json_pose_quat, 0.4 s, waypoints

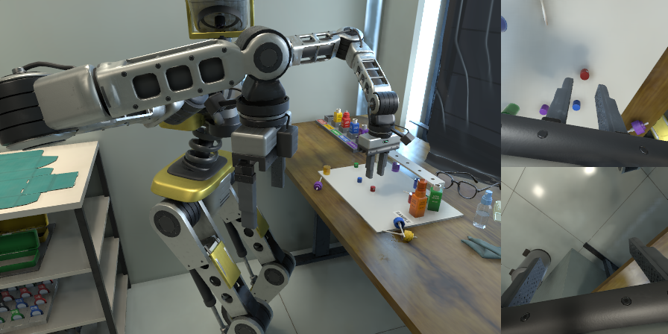R 282 -370 287, 0 0 -100, 0 100 0, 110. L 406 210 70, 0 0 -100, -70 -71 0, 30. Base. Camera 451 -810 569, -36 82 -44, 92 38 -3
{"right": {"position": [0.282, -0.370, 0.287], "rotation": [0.000, 0.000, 1.000, 0.000], "gripper": 0.110}, "left": {"position": [0.406, 0.210, 0.070], "rotation": [0.001, -0.925, 0.380, 0.003], "gripper": 0.030}, "base": [0.000, 0.000, 0.000]}

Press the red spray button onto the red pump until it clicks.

{"left": {"position": [0.405, 0.210, 0.026]}}
